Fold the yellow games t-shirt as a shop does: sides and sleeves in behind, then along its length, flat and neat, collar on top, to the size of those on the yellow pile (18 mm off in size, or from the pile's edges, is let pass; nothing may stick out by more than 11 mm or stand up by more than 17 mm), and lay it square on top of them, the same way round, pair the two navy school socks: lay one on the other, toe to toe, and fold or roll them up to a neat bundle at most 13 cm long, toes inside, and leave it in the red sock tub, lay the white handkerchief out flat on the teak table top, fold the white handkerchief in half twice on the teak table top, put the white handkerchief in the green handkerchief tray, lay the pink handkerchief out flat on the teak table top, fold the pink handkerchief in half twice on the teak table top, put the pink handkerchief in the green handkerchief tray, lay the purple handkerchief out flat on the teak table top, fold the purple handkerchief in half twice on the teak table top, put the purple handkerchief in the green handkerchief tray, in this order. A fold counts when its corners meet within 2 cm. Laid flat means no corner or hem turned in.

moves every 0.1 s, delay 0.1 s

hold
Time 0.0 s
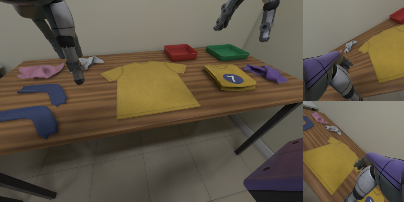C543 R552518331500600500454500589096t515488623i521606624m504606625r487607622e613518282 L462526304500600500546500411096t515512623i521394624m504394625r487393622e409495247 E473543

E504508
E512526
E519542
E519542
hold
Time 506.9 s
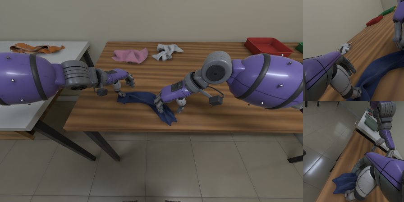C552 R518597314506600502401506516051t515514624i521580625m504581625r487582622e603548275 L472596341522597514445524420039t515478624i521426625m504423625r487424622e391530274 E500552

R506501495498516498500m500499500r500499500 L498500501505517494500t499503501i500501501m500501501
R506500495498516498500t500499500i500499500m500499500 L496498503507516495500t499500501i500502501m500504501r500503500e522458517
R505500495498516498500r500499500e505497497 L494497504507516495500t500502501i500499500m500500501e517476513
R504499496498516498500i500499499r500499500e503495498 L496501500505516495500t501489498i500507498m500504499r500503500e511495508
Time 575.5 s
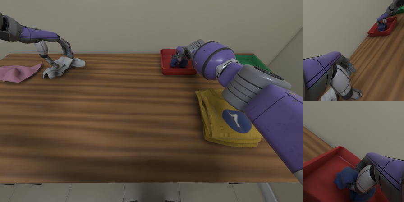C552 R538603406498596529494471595008t514535624i521558626m503558626r487557622e558551297 L412566353503600508454509412050t514486624i521421626m504420626r487420622e381515256 E500552

Ri500503499m501503500
Ri500499500m500500501
Rm500499500
hold
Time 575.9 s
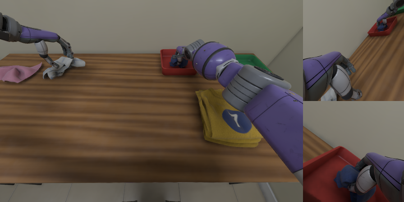C552 R538603406498596529494471595014t515532624i521562625m504562626r487562622e558551297 L412566353503600508454509412050t514486624i521421626m504420626r487420622e381515256 E500552

hold
hold
R499500501t500497500i500503500m500503500r500503500
hold
R499499500t500494500i500506500m500505500r500505500
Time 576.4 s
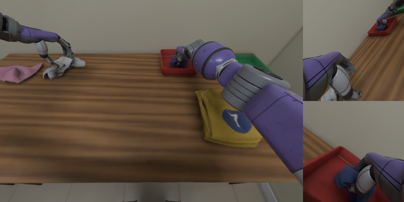C552 R538603406498596529494471595016t515531624i521562625m504563625r487563622e557550297 L412566353503600508454509412050t514486624i521421626m504420626r487420622e381515256 E500552

R499499500t500495500i500504500
hold
Rt500498500i500502500m500502500r500502500
R500499500t501496500i500503500m500504500r500503500
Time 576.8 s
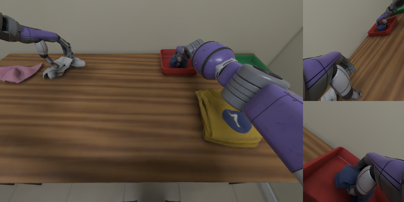C552 R538603406498596529494471595025t515527624i521567625m504567625r487567622e557550298 L412566353503600508454509412050t514486624i521421626m504420626r487420622e381515256 E500552

Rt501495500
Rt500497500
Rt500498500i500503500m500502500r500503500
Rt500497500i500503500m500503500r500504500
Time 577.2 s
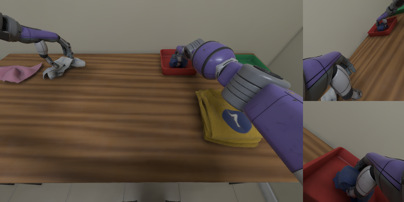C552 R538602406498596529494471595032t515523624i521570625m504570625r487570622e557550297 L412566353503600508454509412050t514486624i521421626m504420626r487420622e381515256 E500552

R500499500i500503500
Rt500497500
Rt500496500i500503500m500502500r501502500
Ri500503500m500503500r501503500
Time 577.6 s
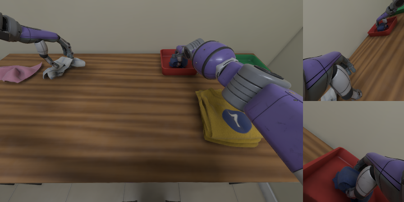C552 R538602406498596529494471595038t515520624i521573625m504573625r487574622e558550297 L412566353503600508454509412050t514486624i521421626m504420626r487420622e381515256 E500552

hold
R500499500
Rt500497500i500502500m500503500r500502500
Rt500496500i500503500m500503500r500503500
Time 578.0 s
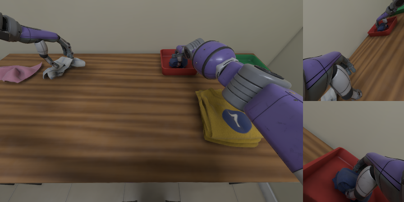C552 R538602406498596529494471595043t515518624i521576625m504576625r488577622e558550297 L412566353503600508454509412050t514486624i521421626m504420626r487420622e381515256 E500552

Rt500497500i500503500
hold
Rt500498500i500502500m500502500r500502500
R500499500t500497500i500503500m500504500r500504500
Rt500497500i500503500m500503500
hold
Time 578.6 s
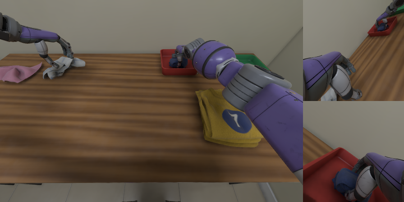C552 R538602406498596529494471595052t515514624i521580625m504580625r488581622e558550297 L412566353503600508454509412050t514486624i521421626m504420626r487420622e381515256 E500552

Rt500498500i500502500m500502500r500502500
R500499500t500496500i500503500m500503500r500503500
Ri500503500m500503500
hold
Rt500498500i500502500m500502500r500501500
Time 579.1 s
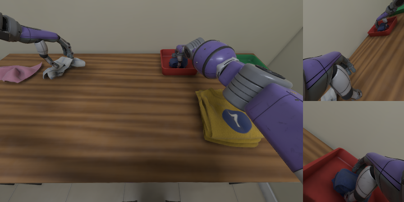C552 R538601406498596529494471595061t515509624i521585625m504585625r488586622e558550297 L412566353503600508454509412050t514486624i521421626m504420626r487420622e381515256 E500552

Rt500497500i500503500m500503500r500503500
R500499500i500503500m500503500
hold
Rt500498500i500502500m500502500r500502500
Rt500496500i500503500m500503500r500504500
R501499500i500503500m500503500
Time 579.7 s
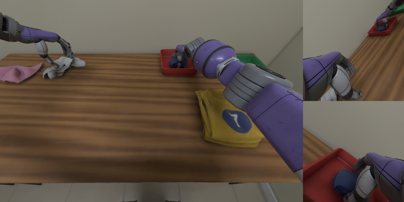C552 R538601406498596529494471595068t515505624i521589625m504589625r488589622e558550297 L412566353503600508454509412050t514486624i521421626m504420626r487420622e381515256 E500552

hold
Rt500498500i500502500m500502500
Rt500497500i500503500m500504500r500503500
Ri500503500m500503500
hold
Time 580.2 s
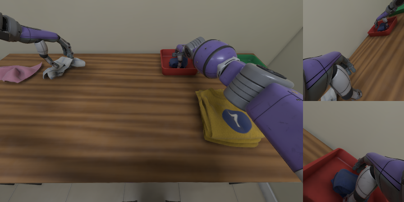C552 R538601406498596529494471595076t515501624i521592625m504593625r488593622e559550297 L412566353503600508454509412050t514486624i521421626m504420626r487420622e381515256 E500552

hold
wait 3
R499495500
R499490500
R500487500
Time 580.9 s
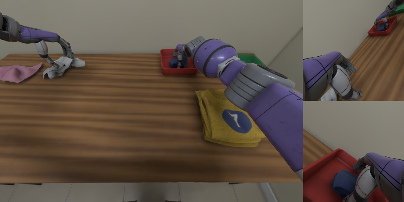C552 R538599406498596529494471595079t515500624i521594625m504594625r488595622e559549297 L412566353503600508454509412050t514486624i521421626m504420626r487420622e381515256 E500552

R500486499e509491501
R499484499
R500482499
R500482499
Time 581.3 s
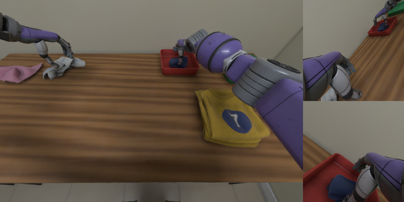C552 R538593406498596529494471595079t515500624i521594625m504594625r488595622e562546298 L412566353503600508454509412050t514486624i521421626m504420626r487420622e381515256 E500552

R501480499
R500481499
R500482498t500502500i500498500m500498500r500499500
R502482496498497499500t501506501r500498500
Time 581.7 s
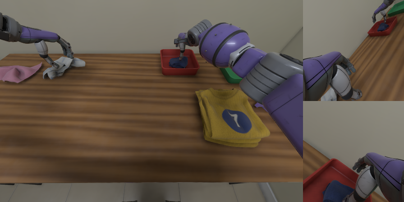C552 R538585406498596529494471595079t515500624i521594625m504594625r488595622e565543298 L412566353503600508454509412050t514486624i521421626m504420626r487420622e381515256 E500552

R504483493496494499500t500503500m500498500r500499500
R507484487495494499500t500505500i500498500r500496500
R511484482496494499500t501515500i500491501m500495500r500494500
R513484476496493499500t500502500i500496500r500497500
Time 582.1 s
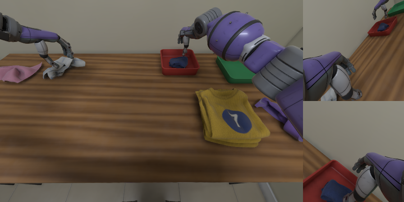C552 R540578401498597524487476596071t515505624i521591625m504592625r488592622e571540297 L412566353504600508454509412050t514486624i521421626m504420626r487420622e381515256 E500552

R516485471495493499500t500508500i500495500r500495500
R518487467495493500500t501519497i499489499m500493499
R519488465495494500500t500499500i500498500m500496500e537493479
R521490463495494499500t500499500i500497500m500496500r500497500
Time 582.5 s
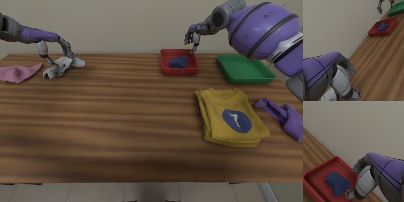C552 R547572388497598518477481595045t516522624i521580625m504584625r488586622e585538291 L412566353504600508454509412050t514486624i521421626m504420626r487420622e381515256 E500552

R521490462495494499500t499490501i500502500m500498501r500496500
R521493462496495500500
R521494463496495500500t500498500i500499500m500498500
R519495466496495500500r500498500
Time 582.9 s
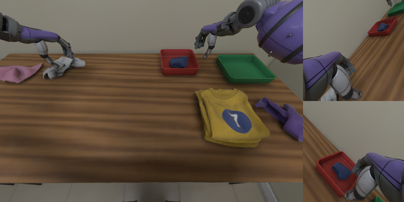C552 R556568372497599513469487594054t515513625i521581626m504582626r488582622e600536281 L412566353504600508454509412050t514486624i521421626m504420626r487420622e381515256 E500552

R517495470496496499500t500501500i500498500m500498500
R515497474497497499500t500506500i500497500
R512498478498497500500t500501500i500499500
R507499487
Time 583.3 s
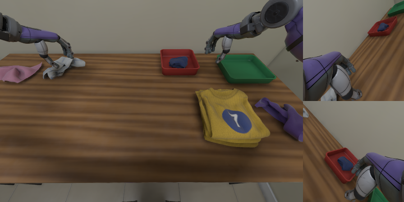C552 R563566360498600509464491593048t515516625i521579626m504580625r488581622e609535271 L412566353504600508454509412050t514486624i521421626m504420626r487420622e381515256 E500552

hold
R500500500499500500500
hold
hold
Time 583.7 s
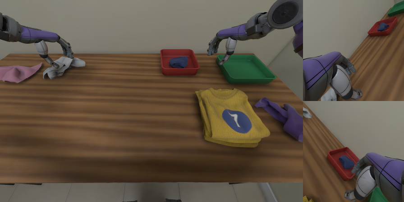C552 R564566357497600508463491593050t515514625i521579626m504580625r488581622e611535268 L412566353503600508454509412050t514486624i521421626m504420626r487420622e381515256 E500552

B500502500
B500504500
B500507500
B500510500
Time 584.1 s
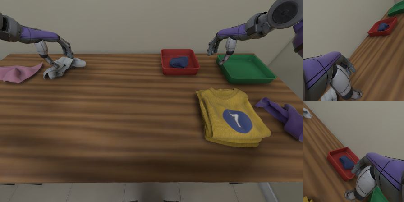C552 R564566358497600508463492593050t515514625i521579626m504580625r488581622e611535268 L412566353503600508454509412050t514486624i521421626m504420626r487420622e381515256 E500552

B500513500
B499516501
B499518501
B499521501
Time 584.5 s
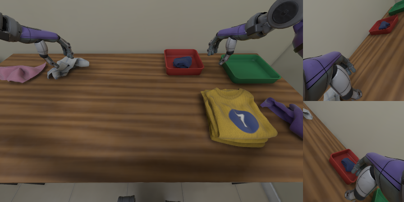C552 R564566358497600508463492593050t515514625i521579626m504580625r488581622e612535268 L412566353503600508454509412050t514486624i521421626m504420626r487420622e382515256 E500552

B500523500
B500526500
B499528501
B499530501
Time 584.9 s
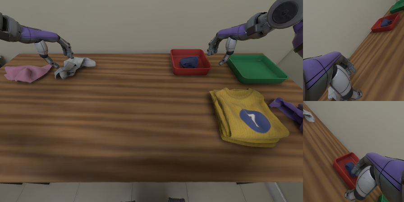C552 R564566358497600508463492593050t515514625i521579626m504580625r488581622e612535268 L412566353503600508454509412050t514486624i521421626m504420626r487420622e383515256 E500552

B499532501
B499534501
B499536501
B499537501
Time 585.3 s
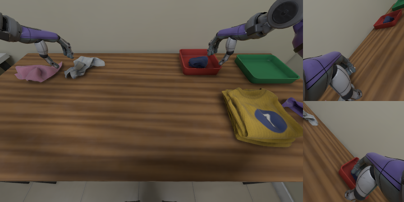C552 R564566358497600508463492593050t515514625i521579626m504580625r488581622e613535268 L412566353503600508454509412050t514486624i521421626m504420626r487420622e383515256 E500552

B499538501
B499539501
B499540501
B499540501
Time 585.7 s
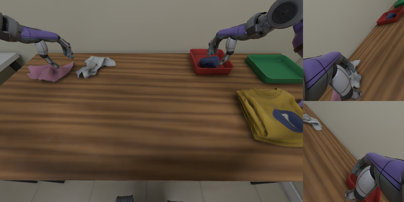C552 R564566358497600508463492593050t515514625i521579626m504580625r488581622e613535268 L412566353503600508454509412050t514486624i521421626m504420626r487420622e383515256 E500552

B499540501
B499540501
B499541501
B499541501
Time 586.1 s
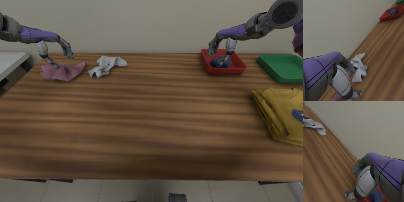C552 R564566358497600508463492593050t515514625i521579626m504580625r488581622e613535268 L412566353503600508454509412050t514486624i521421626m504420626r487420622e383515256 E500552

B499539501
B499538501
B499538501
B499536501
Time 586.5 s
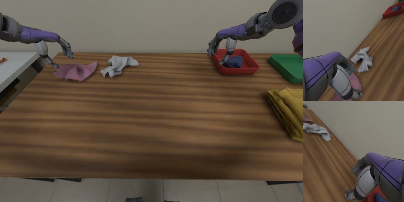C552 R564566358497600508463492593050t515514625i521579626m504580625r488581622e613535268 L412566353503600508454509412050t514486624i521421626m504420626r487420622e383515256 E500552

B499535501
B499534500
B499532500
B499530501
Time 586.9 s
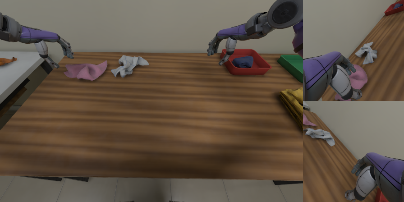C552 R564566358497600508463492593050t515514625i521579626m504580625r488581622e613535268 L412566353504600508454509412050t514486624i521421626m504420626r487420622e383515256 E500552

B500527501
B500525501
B499523500
B499521500
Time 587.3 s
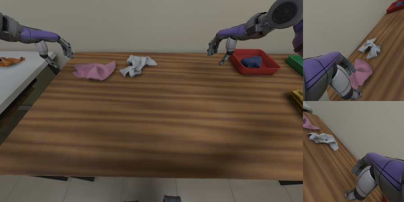C552 R564566357497600508463492593050t515514625i521579626m504580625r488581622e612535268 L412566353504600508454509412050t514486624i521421626m504420626r487420622e383515256 E500552

B499519500
B500516501
B500513501
B500510500
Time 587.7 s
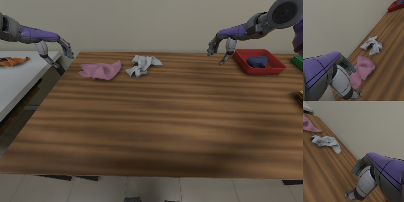C552 R564566358497600508463492593050t515514625i521579626m504580625r488581622e612535268 L412566353504600508454509412050t514486624i521421626m504420626r487420622e382515256 E500552

B500506500
B500504500
hold
hold
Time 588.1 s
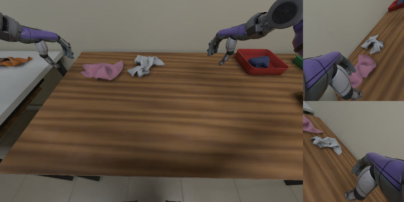C552 R564566358497600508463492593050t515514625i521579626m504580625r488581622e611535268 L412566353503600508454509412050t514486624i521421626m504420626r487420622e381515256 E500552

hold
hold
L501499501
L506497503502502499500
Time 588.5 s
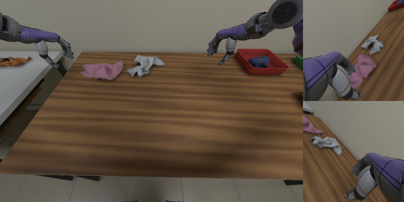C552 R564566358497600508463492593050t515514625i521579626m504580625r488581622e611535268 L412566353503600508454509412050t514486624i521421626m504420626r487420622e381515256 E500552

L514494507505504497500
L521491512507506495500
L528486516510508494500e506497511
L535481520513509492500e507497512
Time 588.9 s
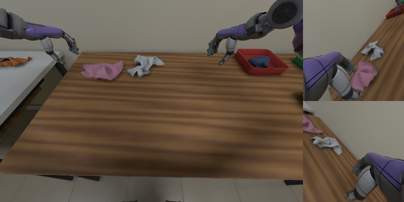C552 R564566358497600508463492593050t515514625i521579626m504580625r488581622e611535268 L419563357509598516449518416050t514486624i521421626m504420626r487420622e382515258 E500552

L539477523515508491500e508498513
L543473526518507490500e510501518
L543470529519505489500e512500519
L542469530520502489500e513501519
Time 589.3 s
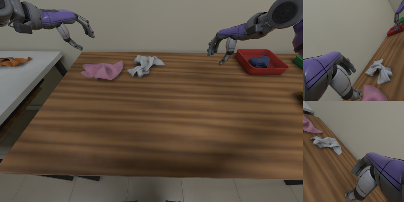C552 R564566358497600508463492593050t515514625i521579626m504580625r488581622e611535268 L437552368525590536444544430050t514486624i521421626m504420626r487420622e386514264 E500552

L539469532520499489500e515503521
L535471533519494490500e516505521
L529476533516489491500
L523486531512486493500e519506522
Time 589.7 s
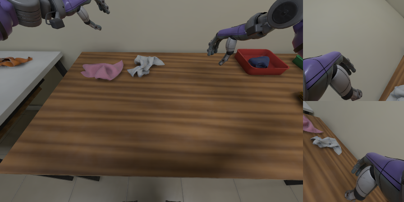C552 R564566358497600508463492593050t515514625i521579626m504580625r488581622e611535268 L453538383534572560455569443050t514486624i521421626m504420626r487420622e392515273 E500552

L518497529507483496500e520507521
Re500500500 L513510526500481499500e521513521
L510523520493480502500e522515521
L508534513487482505500e522514519
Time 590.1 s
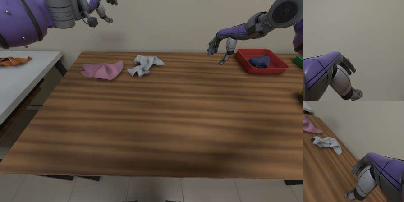C552 R564565358497600508463492593050t515514625i521579626m504580625r488581622e611535268 L459538395521567571473574438050t514486624i521421626m504420626r487420622e401518282 E500552

L506541504483486507500e519515515
L504542497480490507500e517513513
L503541491479494507500e514511510
L503539487478498506500e511510507
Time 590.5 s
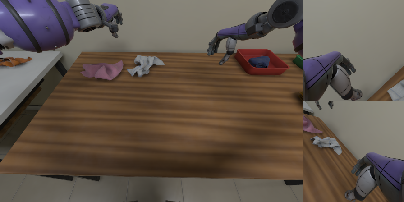C552 R564565357497600508463492593050t515514625i521579626m504580625r488581622e611535268 L461556396502585553481552417050t514486624i521421626m504420626r487420622e409523289 E500552

L503531486479502504500e508509504
L502526485481505502500e506508504
L502520486484506501500e504507502
L503514488487507499500e502506500
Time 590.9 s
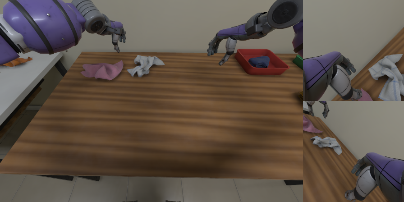C552 R564566357497600508463492593050t515514625i521579626m504580625r488581622e611535268 L462570388498596526475525406050t514486624i521421626m504420626r487420622e413528291 E500552

L503510490490507498500e501505500
L502508491492506498500
L502504494494504498500
L502502496496503499500
